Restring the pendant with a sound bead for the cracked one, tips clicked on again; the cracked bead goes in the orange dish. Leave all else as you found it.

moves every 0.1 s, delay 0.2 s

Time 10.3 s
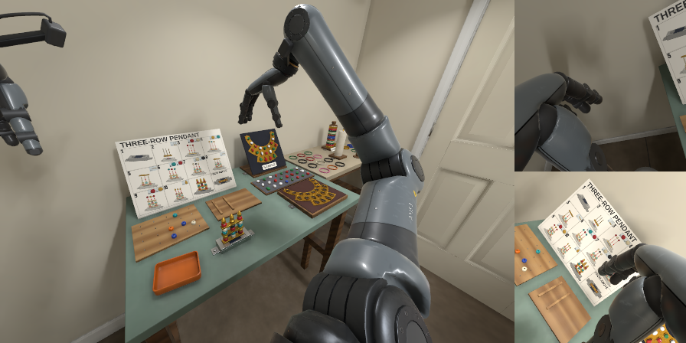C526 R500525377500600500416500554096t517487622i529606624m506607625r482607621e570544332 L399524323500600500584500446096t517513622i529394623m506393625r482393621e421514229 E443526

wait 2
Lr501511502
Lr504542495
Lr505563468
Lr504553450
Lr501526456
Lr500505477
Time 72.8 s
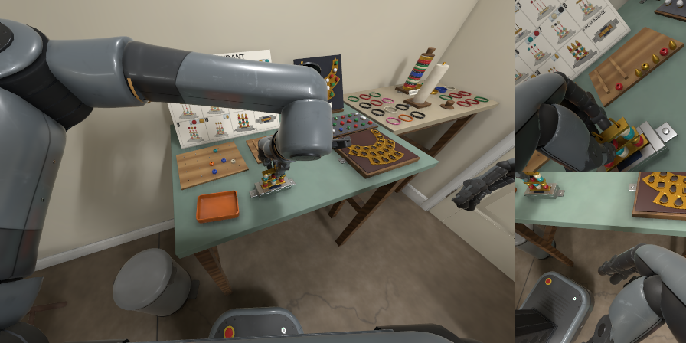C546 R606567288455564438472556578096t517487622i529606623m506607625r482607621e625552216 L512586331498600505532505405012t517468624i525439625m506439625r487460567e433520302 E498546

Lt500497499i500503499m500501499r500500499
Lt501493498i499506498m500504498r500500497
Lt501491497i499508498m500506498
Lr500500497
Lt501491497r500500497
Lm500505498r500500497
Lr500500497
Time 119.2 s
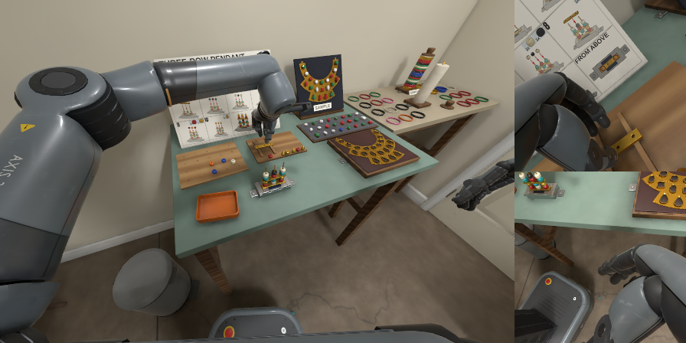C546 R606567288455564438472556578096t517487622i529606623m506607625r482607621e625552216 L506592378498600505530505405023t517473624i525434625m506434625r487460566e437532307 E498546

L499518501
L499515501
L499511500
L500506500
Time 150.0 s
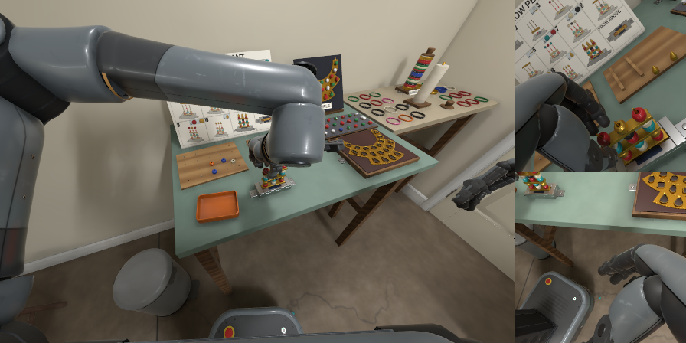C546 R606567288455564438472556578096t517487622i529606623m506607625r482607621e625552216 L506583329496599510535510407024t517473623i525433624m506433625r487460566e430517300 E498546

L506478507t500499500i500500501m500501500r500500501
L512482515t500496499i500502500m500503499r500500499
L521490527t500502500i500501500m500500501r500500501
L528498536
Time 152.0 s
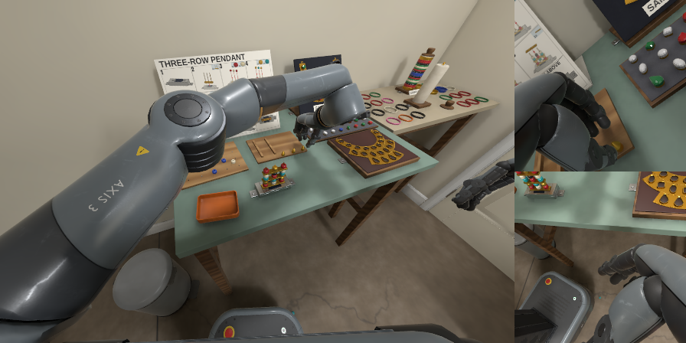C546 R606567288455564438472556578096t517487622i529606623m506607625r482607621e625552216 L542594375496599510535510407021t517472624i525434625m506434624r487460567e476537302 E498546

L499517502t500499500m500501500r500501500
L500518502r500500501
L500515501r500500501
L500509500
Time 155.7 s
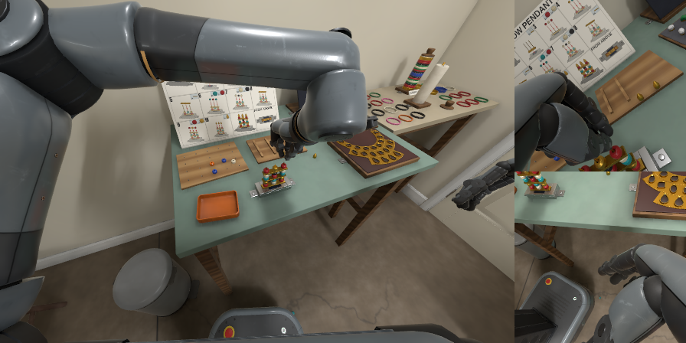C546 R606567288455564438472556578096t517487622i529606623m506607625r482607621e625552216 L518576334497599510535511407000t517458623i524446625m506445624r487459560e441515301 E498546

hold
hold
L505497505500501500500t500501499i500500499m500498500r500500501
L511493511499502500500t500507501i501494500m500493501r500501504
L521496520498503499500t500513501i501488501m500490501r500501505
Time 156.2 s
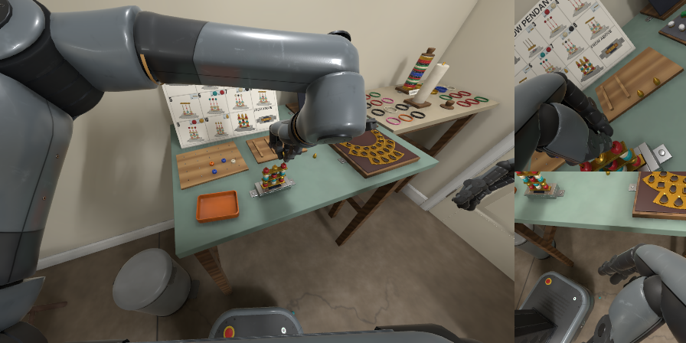C546 R606567288455564438472556578096t517487622i529606623m506607625r482607621e625552216 L518576334496599510535510407000t517458623i524447625m506446624r487459561e441515301 E498546

L529503529497504499500t500512501i501489500m500491501r500501505
L534513533497505499500
L535520534498505499500
L533524533498505499500
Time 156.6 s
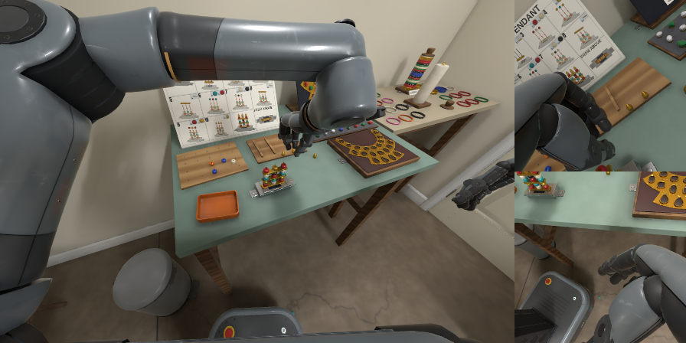C546 R606567288455564438472556578096t517487622i529606623m506607625r482607621e625552216 L528576344497600506530507405017t517470624i525436625m506436625r487460566e451519303 E498546

L532525533498505499500
L533525532498505498500
L532524531498505498500
L525522525499504499500
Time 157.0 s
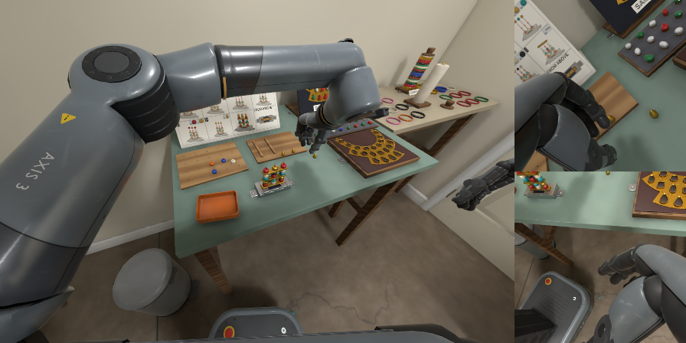C546 R606567288455564438472556578096t517487622i529606623m506607625r482607621e625552216 L543586358498600502523502403020t517471624i525435624m506435625r487460567e466530304 E498546

L516520516500503499500
L508512508
hold
L500500501
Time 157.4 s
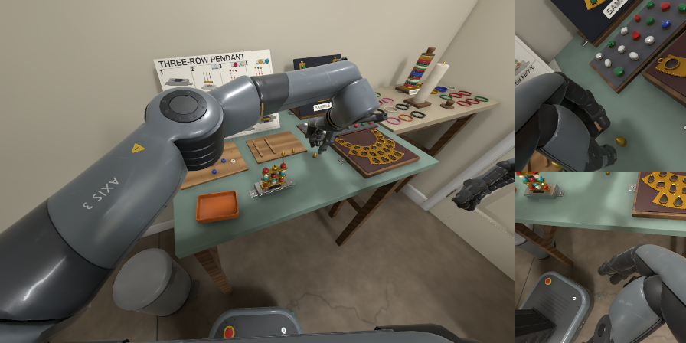C546 R606567288455564438472556578096t517487622i529606623m506607625r482607621e625552216 L552595366499600499518499402020t517471624i525435624m506435625r487460567e477538301 E498546

hold
L500501500t500499500i500501500m500501500
L499506501
L498512502
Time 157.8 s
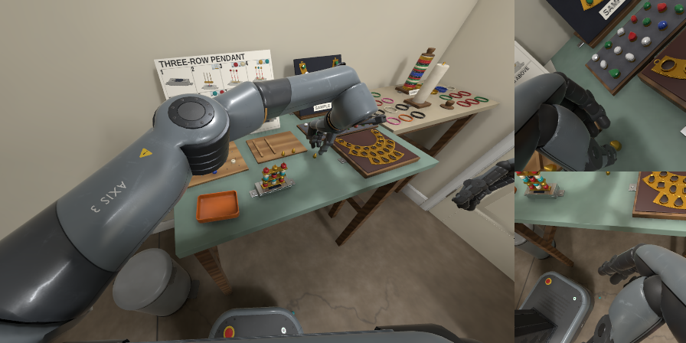C546 R606567288455564438472556578096t517487622i529606623m506607625r482607621e625552216 L552595367500600500518500402020t517471624i525435624m506435625r487460567e477538301 E498546

L498515502i500501500
L499515501
L500513500
L500510499
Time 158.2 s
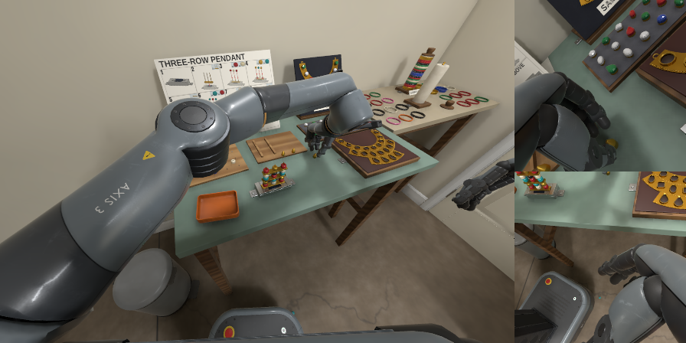C546 R606567288455564438472556578096t517487622i529606623m506607625r482607621e625552216 L552600368500600500518500402018t517471624i525436624m506436625r487460567e477541302 E498546

L500506500
L499503500
hold
hold
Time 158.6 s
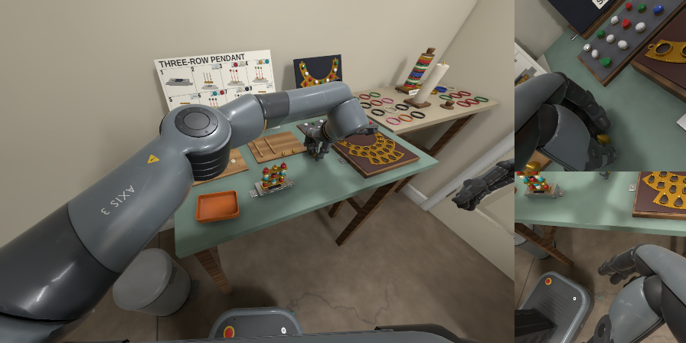C546 R606567288455564438472556578096t517487622i529606623m506607625r482607621e625552216 L552604368500600500518500402018t517470624i525436624m506436625r487460567e477542302 E498546

Lt500499500i500501500m500502500
Lt500495500i500504500m500506500
hold
Lt500495500i500504500m500506500
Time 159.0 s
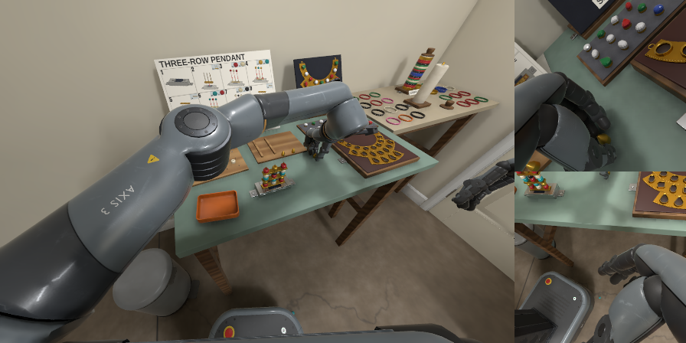C546 R606567288455564438472556578096t517487622i529606623m506607625r482607621e625552216 L552603368500600500518500402016t517470624i525437624m506438625r487460567e477542302 E498546

Lt500494499i500504500m500506499
Lt500493499i500504500m500506499
Li500505500m500506499
Lt500498499i500501500m500501500
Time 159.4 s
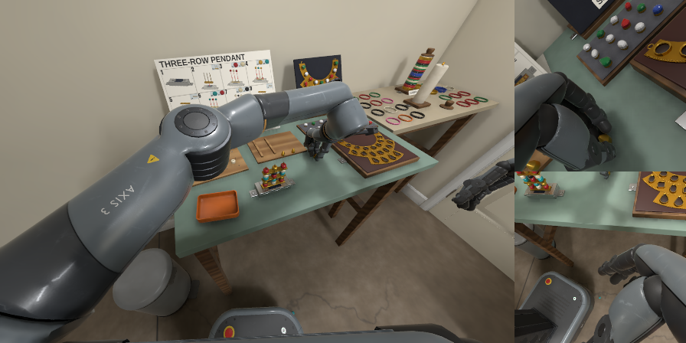C546 R606567288455564438472556578096t517487622i529606623m506607625r482607621e625552216 L552603368500600500518500402007t516467624i524442625m506445625r487460567e477542302 E498546

Lt501494498i500501499m500501499r500500499
Li500501499r500500497
Lt501492498i500502499
Lr500500497
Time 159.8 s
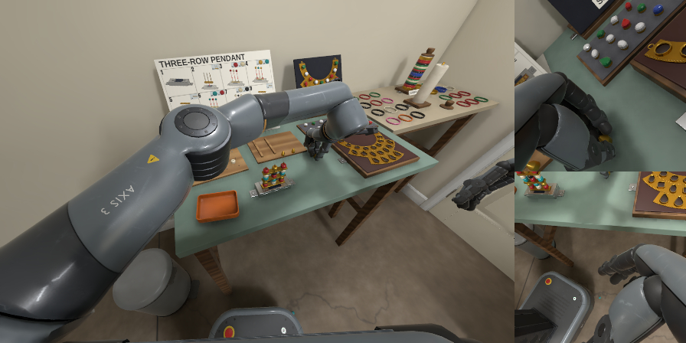C546 R606567288455564438472556578096t517487622i529606623m506607625r482607621e625552216 L552603368500600500518500402006t517467624i524443624m506446624r487460566e477542302 E498546

Lm500502500r500500497
hold
hold
L499500501m500502499r500499499
L499497501
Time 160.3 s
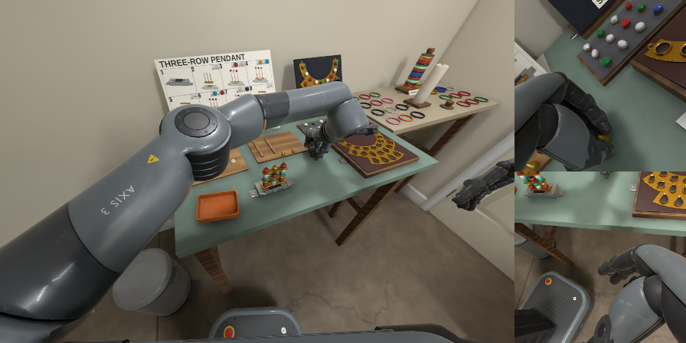C546 R606567288455564438472556578096t517487622i529606623m506607625r482607621e625552216 L552604368500600500518500402005t517466624i524443624m506446625r487460562e477542302 E498546

L500493501
L500491500
L500493499
hold
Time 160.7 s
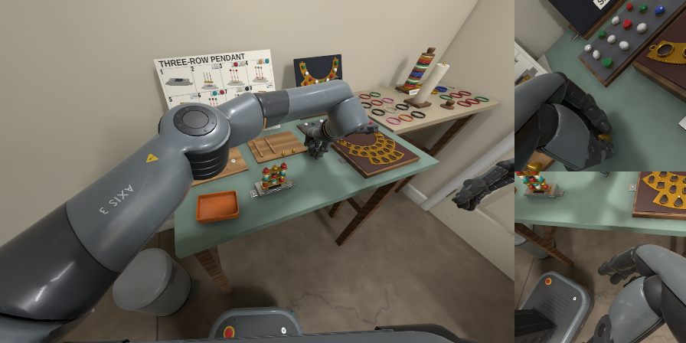C546 R606567288455564438472556578096t517487622i529606623m506607625r482607621e625552216 L552602368500600500518500402005t517465623i524442625m506446625r487459561e477541302 E498546

L500500500
hold
L500499500
L500490499
L498481498t500495499i500504499r500500499
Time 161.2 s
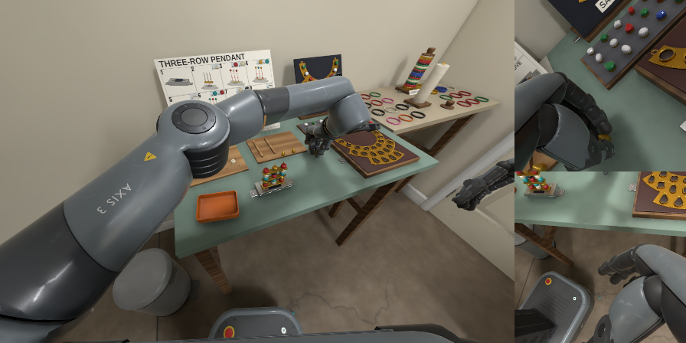C546 R606567288455564438472556578096t517487622i529606623m506607625r482607621e625552216 L552601368500600500518500402005t517465623i524442625m506446625r487459561e477541302 E498546

L490477491500499500500
L481477482500497500500
L474476475500496500500
L470476472499496500500
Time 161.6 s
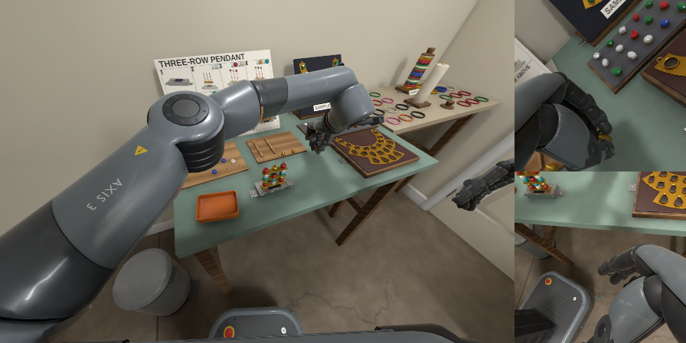C546 R606567288455564438472556578096t517487622i529606623m506607625r482607621e625552216 L549593365500600500519500402005t516465624i524443625m506446625r487459560e470534303 E498546

L469475470499495500500
L469476470499495501500
L470477470499495501500
L470479469499495501500
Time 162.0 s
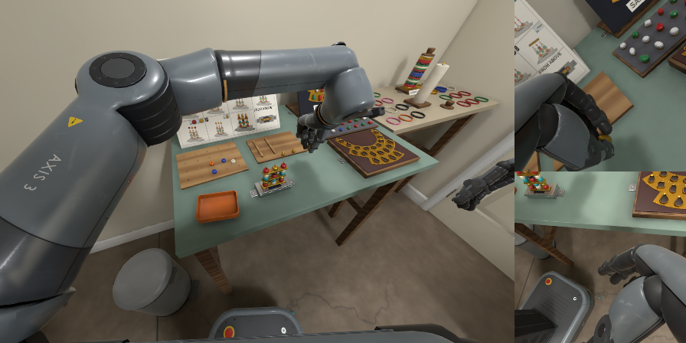C546 R606567288455564438472556578096t517487622i529606623m506607625r482607621e625552216 L537583353501600501526500403005t516466624i524443625m506446625r487459560e455524304 E498546

L468484469499495501500
L469491470499496500500
L476501477499497500500e478499498
L484507484499497501500
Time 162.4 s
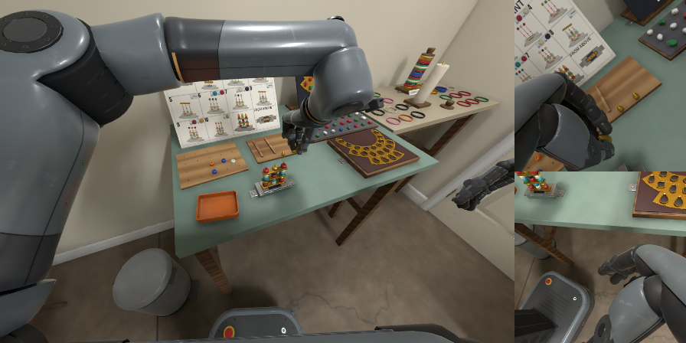C546 R606567288455564438472556578096t517487622i529606623m506607625r482607621e625552216 L524575340500600501532500405005t516466624i524443625m506446625r487459560e442517302 E498546

L492506493
L498502498
hold
hold
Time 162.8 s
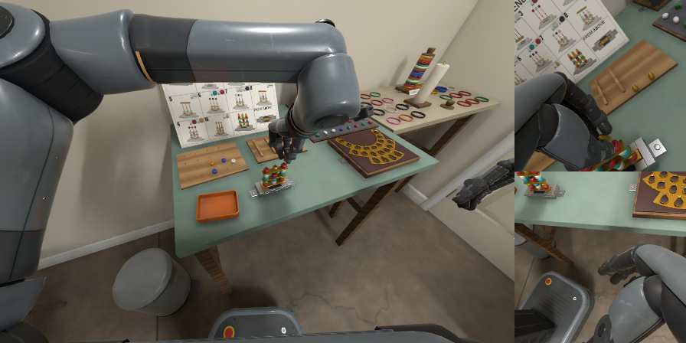C546 R606566288455564438472556578096t517487622i529606623m506607625r482607621e625552216 L518576334500600500535500406005t516466624i524443625m506446625r487459560e438517302 E498546

L498502500
L498504501
L498506501
L499507500
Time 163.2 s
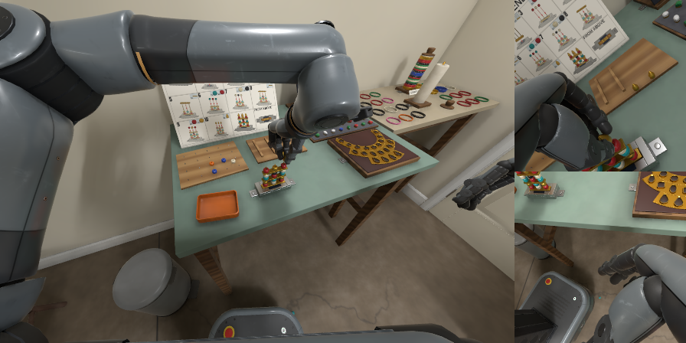C546 R606566288455564438472556578096t517487622i529606623m506607625r482607621e625552216 L517577334500600500535500406005t516466624i524443625m506446625r487459560e438518302 E498546

L500506500
L500505500
L500503500
hold
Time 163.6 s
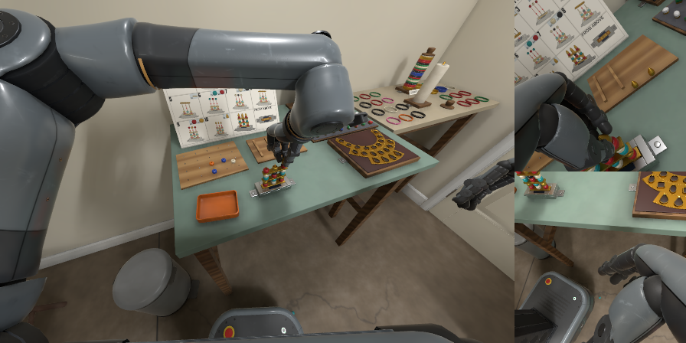C546 R606566288455564438472556578096t517487622i529606623m506607625r482607621e625552216 L517579334500600500535500406005t516466624i524443625m506446625r487459560e438519302 E498546

hold
Lt502491498i500505499m500504498
Lt503485495i499507497m500507496r500499499
Lt503482494i499509497m500508496r500499498
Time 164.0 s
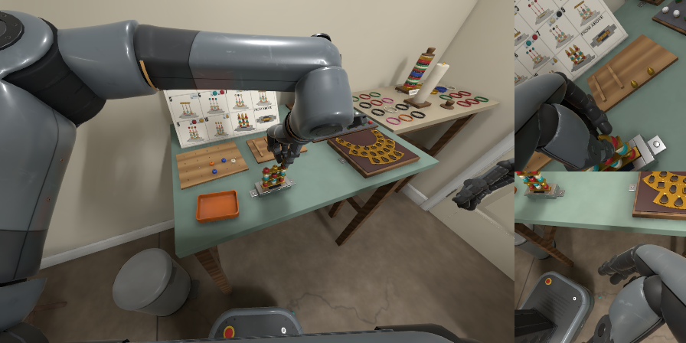C546 R606566288455564438472556578096t517487622i529606623m506607625r482607621e625552216 L517579334500600500535500406004t516465624i524443625m506447624r487459560e438519302 E498546

hold
Lr500499498
hold
hold
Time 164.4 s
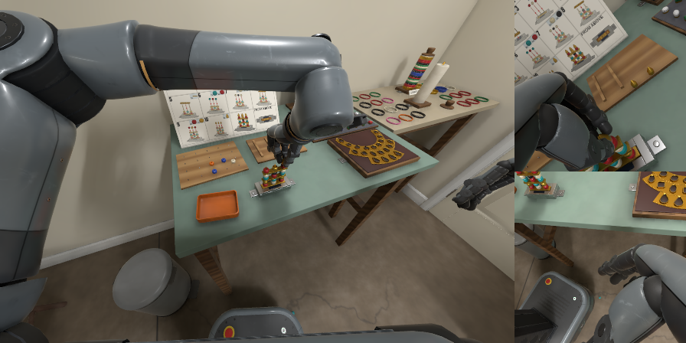C546 R606566288455564438472556578096t517487622i529606623m506607625r482607621e625552216 L517579334500600500535500406002t517464623i524443625m506448624r487458558e438519302 E498546

L500504501
L500506501
L500507500
L500508500
hold
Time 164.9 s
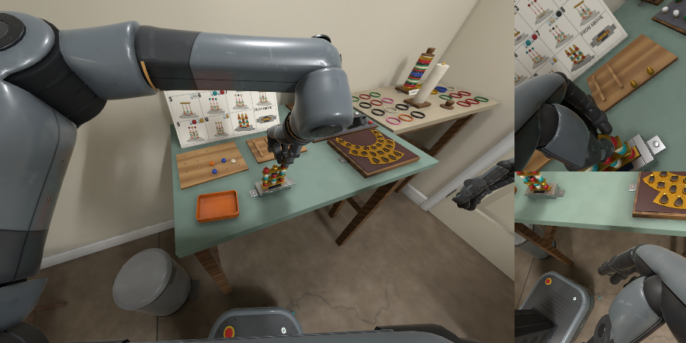C546 R606566288455564438472556578096t517487622i529606623m506607625r482607621e625552216 L517580334500600500535500406002t516464623i524443625m506448624r486457557e438519303 E498546

hold
hold
L500501501i499510496m500506497r500500499
L500497501
